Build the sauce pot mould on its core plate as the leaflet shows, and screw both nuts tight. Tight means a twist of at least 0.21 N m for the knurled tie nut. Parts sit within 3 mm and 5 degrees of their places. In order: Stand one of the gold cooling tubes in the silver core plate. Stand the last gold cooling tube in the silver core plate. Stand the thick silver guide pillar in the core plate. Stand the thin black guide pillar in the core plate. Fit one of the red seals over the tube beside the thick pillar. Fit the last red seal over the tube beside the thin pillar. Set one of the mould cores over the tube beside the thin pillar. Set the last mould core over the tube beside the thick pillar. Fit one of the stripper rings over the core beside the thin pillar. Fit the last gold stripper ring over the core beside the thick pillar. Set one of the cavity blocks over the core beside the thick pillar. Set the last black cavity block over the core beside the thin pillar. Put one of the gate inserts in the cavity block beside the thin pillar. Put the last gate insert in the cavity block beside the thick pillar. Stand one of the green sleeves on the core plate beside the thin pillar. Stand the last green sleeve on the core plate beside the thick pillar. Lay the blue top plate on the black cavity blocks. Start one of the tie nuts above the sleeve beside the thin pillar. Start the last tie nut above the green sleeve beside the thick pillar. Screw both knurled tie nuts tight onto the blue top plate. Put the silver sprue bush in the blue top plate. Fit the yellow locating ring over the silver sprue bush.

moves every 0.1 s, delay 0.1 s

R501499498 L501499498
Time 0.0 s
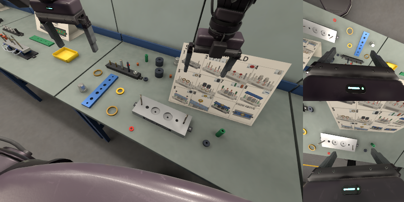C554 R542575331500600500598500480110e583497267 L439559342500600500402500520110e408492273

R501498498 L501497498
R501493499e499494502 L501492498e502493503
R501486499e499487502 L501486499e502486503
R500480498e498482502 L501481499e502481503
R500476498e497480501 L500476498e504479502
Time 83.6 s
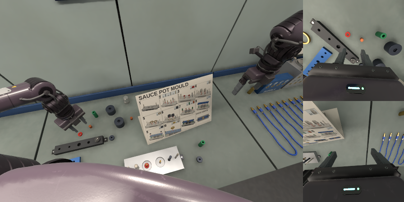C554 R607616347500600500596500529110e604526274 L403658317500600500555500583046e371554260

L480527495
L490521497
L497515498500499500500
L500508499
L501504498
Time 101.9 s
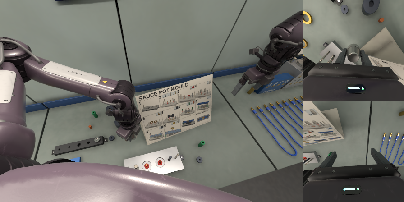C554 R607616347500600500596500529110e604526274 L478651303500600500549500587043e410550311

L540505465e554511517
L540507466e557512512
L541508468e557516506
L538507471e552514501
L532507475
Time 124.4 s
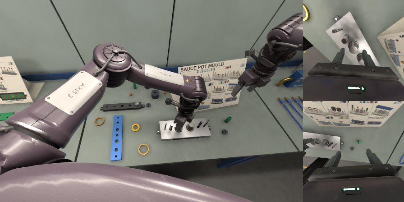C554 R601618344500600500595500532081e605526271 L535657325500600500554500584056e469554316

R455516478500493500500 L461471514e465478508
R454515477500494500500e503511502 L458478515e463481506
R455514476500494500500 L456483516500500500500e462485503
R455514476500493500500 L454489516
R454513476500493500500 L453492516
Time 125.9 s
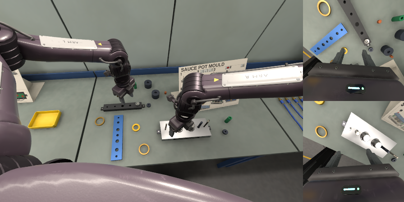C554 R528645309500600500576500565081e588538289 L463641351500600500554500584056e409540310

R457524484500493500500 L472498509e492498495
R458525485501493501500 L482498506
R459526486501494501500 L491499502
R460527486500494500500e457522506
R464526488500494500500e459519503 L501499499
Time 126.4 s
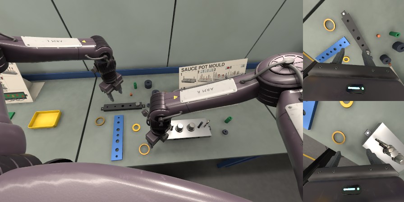C554 R504660301500600500568500573081e566551297 L449641356500600500554500584056e404539306

R471522490501495501500e469521500
R481518493501496501500e484522498
R491514496e494521497
R497509498500499500500e498514498
R500505498e500512498
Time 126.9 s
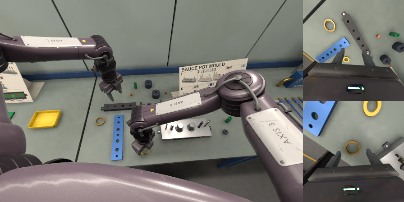C554 R490671296500600500562500579081e553562297 L449641356500600500554500584056e404539306

hold
hold
R501500499
hold
hold
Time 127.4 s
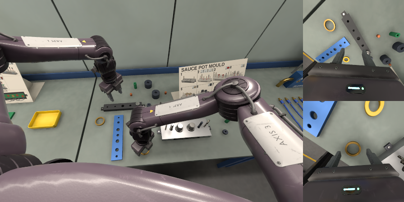C554 R489673296500600500561500579081e553565296 L449641356500600500554500584056e404539306

hold
hold
R501499499 L503498498
hold
R501499499
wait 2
R500507498e501511498
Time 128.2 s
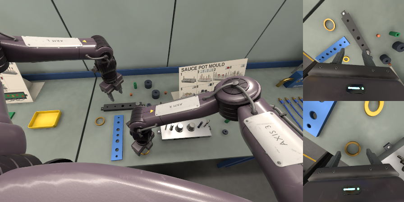C554 R489673296500600500561500579081e553565296 L450641356500600500554500584056e404539306

R500514498e502519496
R501515498e500517496
R501511499
R500507498
R500504498
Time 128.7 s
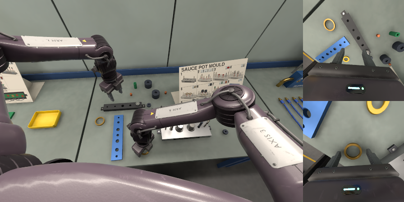C554 R489679296500600500561500579081e553572295 L450640356500600500554500584056e404539306

hold
R501500499
hold
hold
R501499499500500500466
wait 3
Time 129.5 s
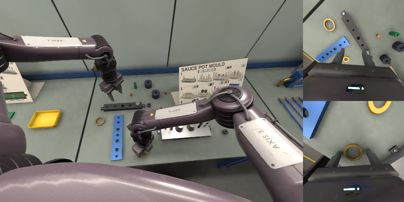C554 R489680296500600500561500579081e553572295 L450640356500600500554500584056e404539306

hold
hold
hold
hold
R502496499
R505489500
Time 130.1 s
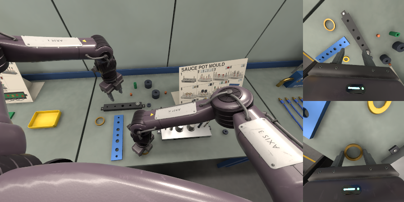C554 R489680296500600500561500579058e553572295 L450640356500600500554500584056e404539306

R514482501
R525477503
R533475505
R539475507e538478499
R541475509e539476496
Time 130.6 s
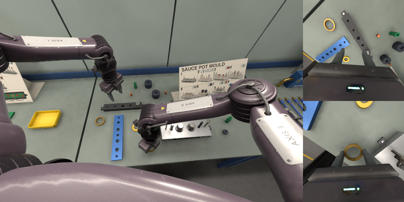C554 R499670298500600500561500579058e564566296 L450640356500600500554500584056e404539306

R541475511e539477493
R542477512e538479490
R542479514e535479488
R542480516e534482486
R543483518e531485484
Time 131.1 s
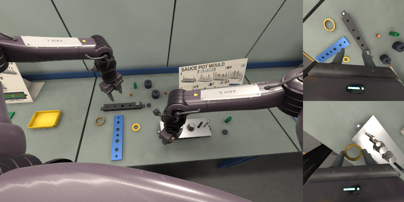C554 R522657305500600500561500579058e586553292 L449640356500600500554500584056e404539306

R544489521500501500500e527487484
R543495523e519491487
R540502524
R539510525
R532518521
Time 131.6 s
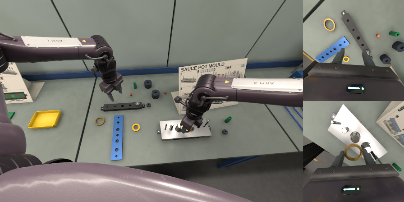C554 R545653318500600500562500579058e599547284 L449640356500600500554500584056e403539306

R521523514
R511523506
R504519501
R501513499
R500508498
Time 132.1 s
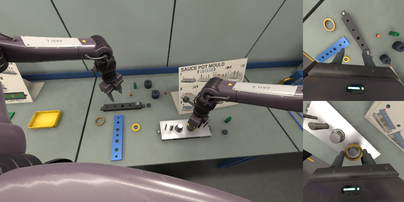C554 R555665325500600500562500579058e600553283 L449640356500600500554500584056e403539306

R500505498
R500502499
hold
hold
R500499499
hold
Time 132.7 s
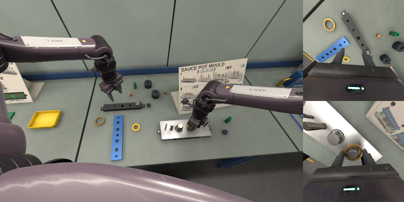C554 R555668326500600500562500579058e599555283 L449640356500600500554500584056e403539306

hold
R500501498
R500502498
R500503499
R500504499
R501504499e495502504
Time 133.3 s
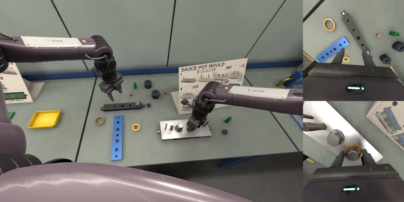C554 R555669326500600500562500579058e599556284 L449640356500600500554500584056e403539306

R501504499e495501504
R500504499
R501504499
R501504499
R501504499
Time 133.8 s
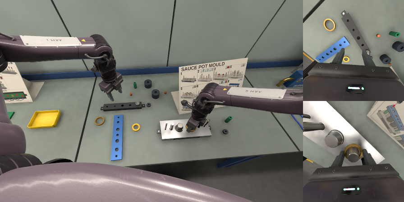C554 R555671326500600500562500579058e598556284 L449640356500600500554500584056e403539306

R501504499
R500499499
hold
R501499499
hold
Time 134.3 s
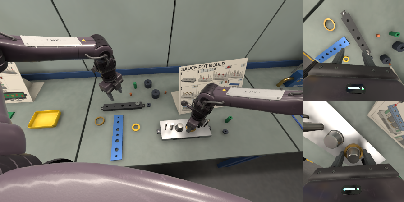C554 R555672325500600500562500579058e598557284 L449640356500600500554500584056e403539306

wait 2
R500499499500500500513 L500499499500500500525
hold
L501499498
R501499499 L501499498
hold
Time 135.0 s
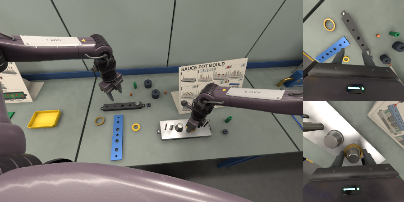C554 R555672325500600500562500579058e598557284 L449640356500600500554500584056e403539306

hold
hold
R500494498 L496502496
R500486499 L489506492
R501476499 L480512486
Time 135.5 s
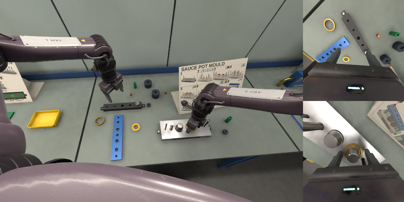C554 R555671325500600500562500579071e598556284 L448640356500600500554500584081e402539306

R502467499 L472517481e479515486
R509462500 L466521478e476518482
R521462503 L462524476e473519477
R532468503 L463528476500501500500e476520477
R540475501 L466532477
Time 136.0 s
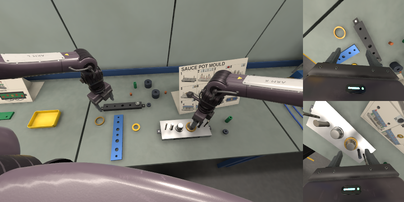C554 R560653327500600500562500579071e604546280 L433651346500600500554500584081e390547295

R545481498e509495489 L473532482e488516485
R547485496e516489479 L480530487e495513491
R548489494 L487526491
R547491493 L495518495
R544492494 L499511498
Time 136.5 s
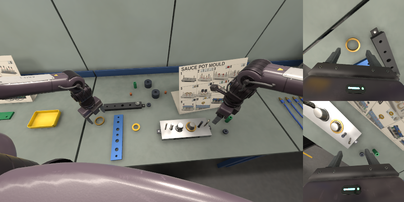C554 R584642327500600500562500579071e615539267 L419668337500600500555500584081e384554288

R539494496 L500506499
R530496497
R521497498
R511498499 L500499499
R504499499
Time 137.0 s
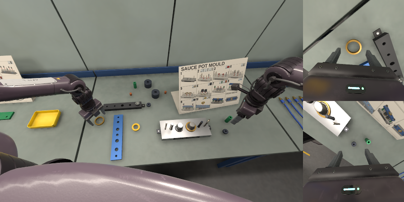C554 R601640325499600500562501579071e620539260 L418671337500600500555500584081e384555289

hold
hold
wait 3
R498499498 L499499499
Re498496503
hold
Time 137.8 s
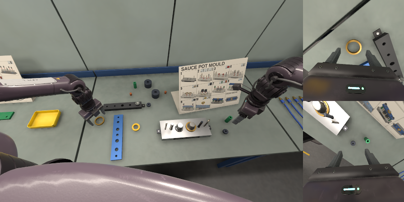C554 R603640325500600500562500579071e620539259 L418671337500600500555500584081e384555289

hold
hold
L500507499
L500515500
L500515499e505511505
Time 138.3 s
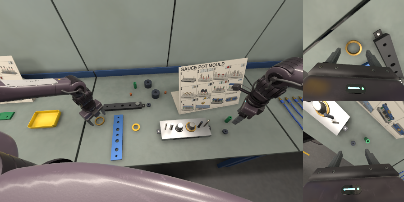C554 R603640325500600500562500579071e620539260 L418674337500600500555500584081e385556290

L499511499
L499507498
L500504499
hold
hold
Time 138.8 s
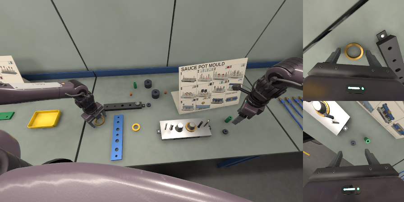C554 R603640325500600500562500579071e620539260 L417679337500600500555500584081e386559291

hold
L501499499501500500466
hold
hold
hold
hold
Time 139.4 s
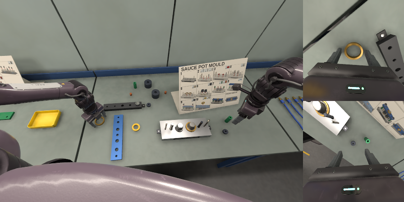C554 R603640325500600500562500579071e620539260 L418679337500600500555500584069e386559291

hold
hold
hold
L502496499
L505489497
L513482493
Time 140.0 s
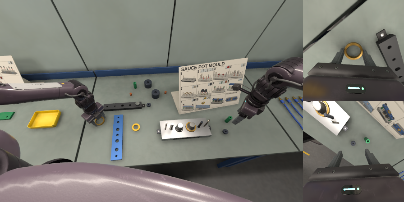C554 R603640325500600500562500579071e620539260 L418678337500600500555500584058e386559291

L523478487
L532476484
L539475481
L542475480499499500500
L542476480
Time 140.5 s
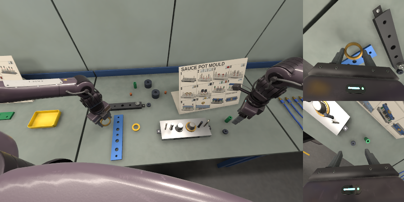C554 R603640325500600500562500579071e620539260 L435666330500600501555499584058e385557290

L541477480e514495517
L542478479e518496520
L543479479e523497523
L543481479500499500500e526496525
L544482479
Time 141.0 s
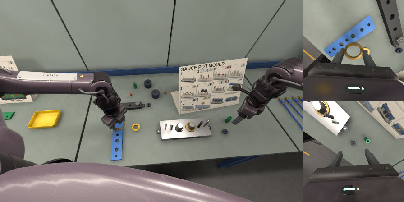C554 R603640325500600500562500579071e620539260 L458654319500600500554500584058e392555299

R500499499 L545485479
L545487479e542495527
Re498499503 L546488478e548487526
L546488479500499499500e552482522
L545486480e551481517
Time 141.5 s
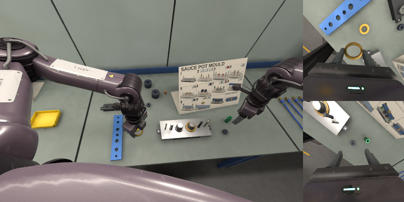C554 R603640325500600500562500579071e619538260 L484646308500600500553500585058e413551313

L541486481e551481511
L536487482e546485506
L527490486500499500500
L518493490
L510496494
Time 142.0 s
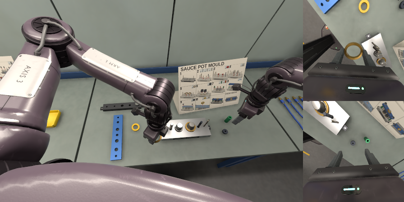C554 R603640325500600500562501579071e618538260 L504640300500600501552500586058e438543320

hold
hold
hold
hold
hold
hold
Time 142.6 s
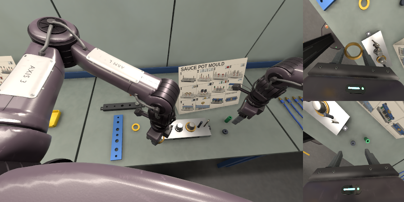C554 R603640325500600500562500579071e619538260 L506640299500600500552500586058e441543320

hold
L498499500
hold
L498499499
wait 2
B505499500
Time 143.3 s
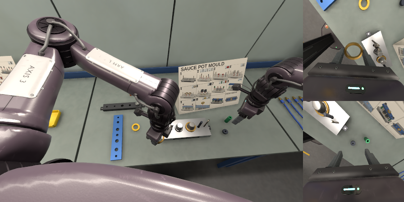C554 R603640325500600500562500579071e619538260 L506639299500600500552500586058e441543320

B514496500
B524494499
L501501503 B532492499
B537491499
B540490500
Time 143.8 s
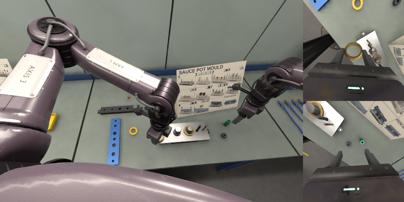C554 R603640326500600500562500579071e619538262 L506640300500600501552499586058e442543322

B540489500
B538490499
B533492499
B526494499
B517495500
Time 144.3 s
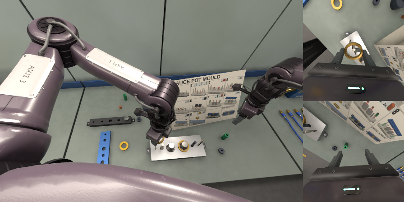C554 R603640325499600500562501579071e618538259 L505640298500600500552500586058e440543319

B508498500
hold
hold
hold
hold
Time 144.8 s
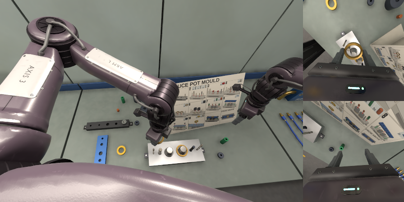C554 R603640325500600500562500579071e619538259 L505639298500600501552499586058e441543320

hold
L506504498
L512509493
L519515489500500500500
L524520487
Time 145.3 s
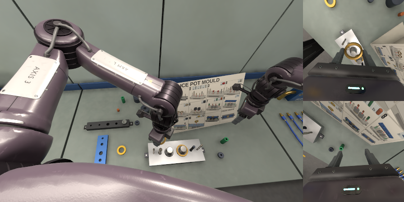C554 R603640325500600500562501579071e619538259 L509642297500600500552500586058e445545320

L525527487
L523533489
L514533492
L504530496e512517496
L499523498e505511498
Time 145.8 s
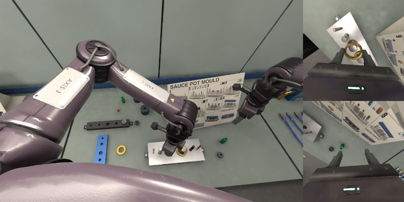C554 R603640325500600500562500579071e618538260 L521658292499600500552500586058e460556319

L498516499
L499510499
L499505499
L499502499
L499501499
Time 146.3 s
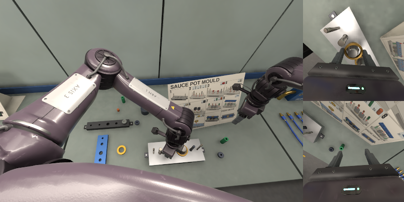C554 R603640325500600500562500579071e619538260 L521666292500600500552500586058e463561318

hold
hold
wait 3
L499500499
L499501498
L498503498
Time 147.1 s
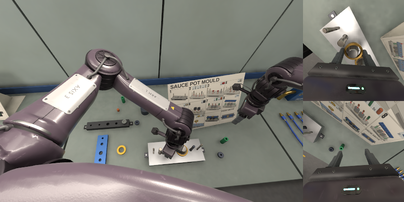C554 R603640325500600500562500579071e619538260 L521667292500600500552500586058e463561318

L498504499
L499504499
L499504499
L499504499
L499503499
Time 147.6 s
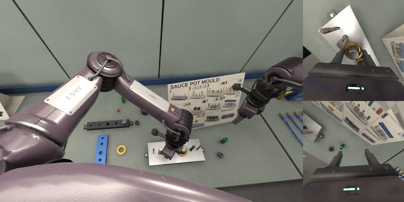C554 R603640325500600500562500579071e619538260 L521670291500600500552500586058e463563317

L499503499
L499504500
L499504500
L499503499
L499499499
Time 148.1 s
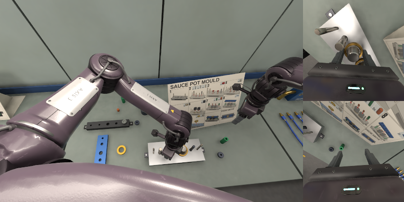C554 R603640325500600500562500579071e619538260 L521672292500600500552500586058e463564317

hold
hold
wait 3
L498499499500500500521
hold
hold
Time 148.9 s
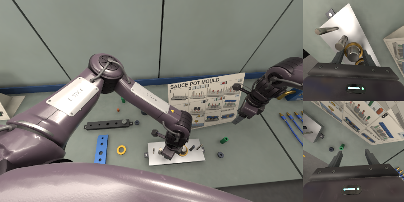C554 R603640325500600500562500579071e619538260 L521672291500600500552500586058e463564317

hold
hold
hold
hold
hold
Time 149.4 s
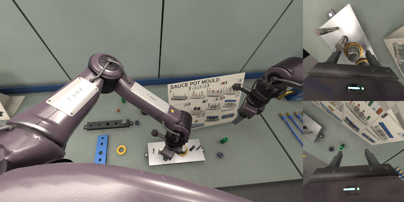C554 R603640325500600500562500579071e619538260 L521672291500600500552500586079e463564317

L499496499
L499488499
L499477500
L498466501
L495460506
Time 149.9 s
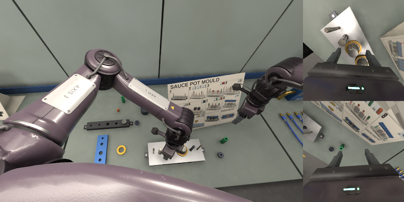C554 R603640325500600500562500579071e619538260 L521664292500600500552500586079e462561318

L488462519
L480470532e469474506
L475480540
L473489544
L473494545
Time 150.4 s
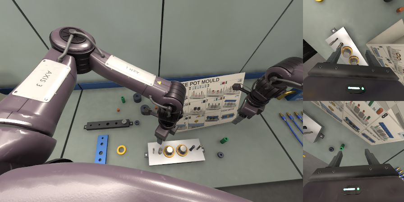C554 R603640325500600500562500579071e619538260 L512648307500600500552500586079e448548320

L473497545
L474499546500500500500
L473501546e482496498
L473504546e488496498
L474507546
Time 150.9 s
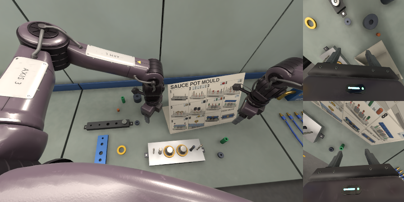C554 R603640325500600500562500579071e619538260 L497648333500600499552501586079e433545319

L474509546500501500500
L475510546
L475513544
L476515544
L476517544
